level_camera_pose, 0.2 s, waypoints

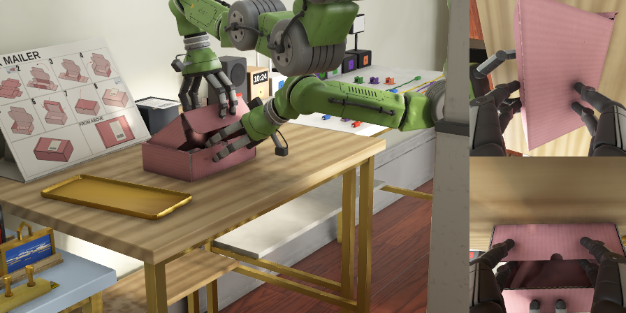R -22 477 1643, -63 58 51, -63 0 -78, 105, tips 18 -60 147, 18 60 147, -18 60 146, -18 -61 147. L -69 411 1683, 15 98 -13, -76 20 62, 85, tips 18 49 147, 18 -52 147, -18 -52 147, -18 50 146. Base. Camera 1316, -1 29 96, 100 3 0
R495619661437558551437500422105t500500500i500500500m500500500r500500500 L483603671515598487424520562085t500500500i500500500m500500500r500500500 B500500500

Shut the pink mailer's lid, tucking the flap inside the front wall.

R495616661438560550437500422105 L480606673515598487424520562085t501501500i500501500m500502500
